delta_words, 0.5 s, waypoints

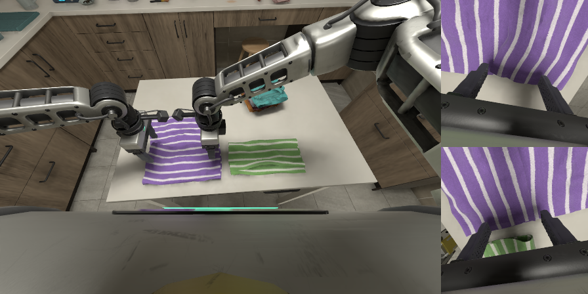R -31 438 245, -1 100 0, -5 0 100, 82. L -233 438 232, 0 100 1, 6 1 -100, 82. Base. Head 0 62. Camera 1333, 0 88 47, 100 0 0

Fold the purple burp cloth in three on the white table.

R left 2 down 8 away 64 tipaway 0 close 18 L left 16 down 9 away 59 tipaway 0 close 19 B500500500
